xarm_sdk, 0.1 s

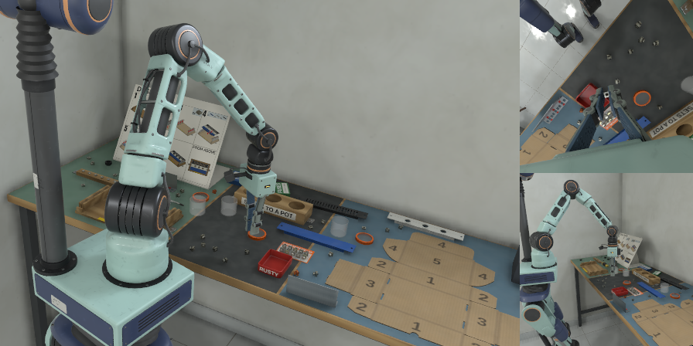R 458 -5 121, 0 0 -100, 35 94 0, 11. Base. Camera -645 -734 962, 75 49 -45, 58 -81 9
arm.set_servo_cartesian([458.5, -4.7, 121.0, -180.0, -0.2, 159.6])
arm.set_gripper_position(69)
base.move(0.0, 0.0, 0.0)

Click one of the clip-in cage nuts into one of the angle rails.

arm.set_servo_cartesian([459.1, -4.0, 120.7, -179.8, -0.3, 159.6])
arm.set_gripper_position(3)
base.move(10.2, 14.9, 0.7)
